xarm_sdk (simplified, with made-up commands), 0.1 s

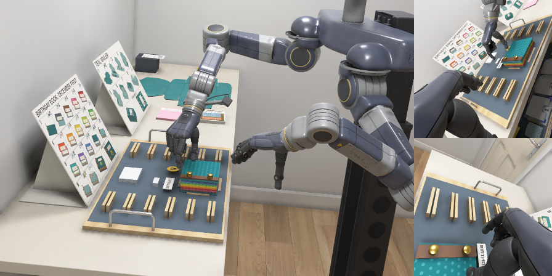R 490 9 108, -4 10 -99, 68 73 5, 42, tips 15 7 124, 15 85 126, 6 43 74, -10 40 66, -21 39 59. L 376 324 207, 14 -22 -97, -54 80 -26, 96, tips 15 12 123, 21 -106 124, 4 -106 125, -13 -107 122, -28 -104 102. Base. Camera 835 1600 763, -23 -91 -34, -97 22 7
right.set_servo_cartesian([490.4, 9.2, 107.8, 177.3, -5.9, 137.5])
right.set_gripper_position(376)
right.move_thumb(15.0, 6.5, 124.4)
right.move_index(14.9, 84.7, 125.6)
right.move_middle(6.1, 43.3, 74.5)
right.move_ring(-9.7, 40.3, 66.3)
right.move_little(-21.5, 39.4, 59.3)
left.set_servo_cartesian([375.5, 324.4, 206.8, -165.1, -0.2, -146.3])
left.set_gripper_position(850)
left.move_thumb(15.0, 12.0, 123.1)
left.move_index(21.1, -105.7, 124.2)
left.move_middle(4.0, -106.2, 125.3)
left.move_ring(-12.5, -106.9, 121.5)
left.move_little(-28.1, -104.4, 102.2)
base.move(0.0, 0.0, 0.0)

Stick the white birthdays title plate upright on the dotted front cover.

right.set_servo_cartesian([496.2, 3.9, 110.3, 176.6, -9.0, 132.1])
right.set_gripper_position(240)
right.move_thumb(15.0, 18.5, 124.4)
right.move_index(14.9, 73.7, 125.6)
right.move_middle(6.1, 43.3, 74.6)
right.move_ring(-9.8, 40.8, 65.9)
right.move_little(-21.2, 39.5, 59.3)
left.set_servo_cartesian([375.6, 324.5, 206.7, -165.1, -0.2, -146.3])
left.move_thumb(15.0, 11.9, 123.1)
base.move(-0.1, -0.1, 0.0)
